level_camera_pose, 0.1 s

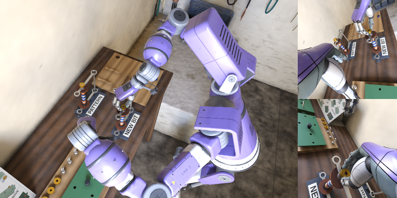R 9 953 687, 0 100 0, -94 0 -33, 17, tips 14 30 124, 24 62 125, 6 61 126, -11 43 56. L -107 889 485, 0 100 0, 15 0 -99, 96, tips 15 12 123, 21 -106 124, 4 -106 125, -13 -107 122. Base. Camera 1156, 10 78 61, 99 -13 0
R502738422500600500406500467017t500500500i500500500m500500500r500500500 L473722371500600500515500401096t500500500i500500500m500500500r500500500 B500500500

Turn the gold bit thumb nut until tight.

R502738422500600500401500510002t503518494i498492498m500492497
